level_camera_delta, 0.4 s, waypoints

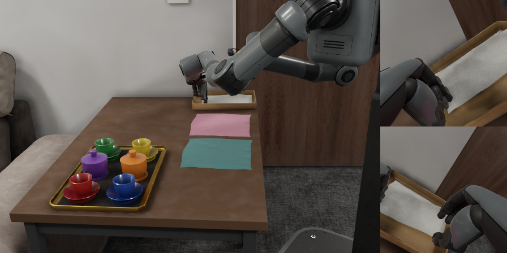R 191 488 1593, -13 99 8, 11 -6 99, 26, tips 17 25 123, 25 68 125, 6 68 125, -13 40 67. L 33 564 1633, 11 99 10, -10 11 -99, 0, tips 23 -44 81, 23 -47 124, 6 -44 75, -13 -40 67. Base. Camera 584, -2 38 92, 100 4 0

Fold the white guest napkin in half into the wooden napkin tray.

R500500500500500500499t500500500i500500500m500501500r500500500 L499500488496500500500t500500500i500500500m500500500r500500500 B500500500
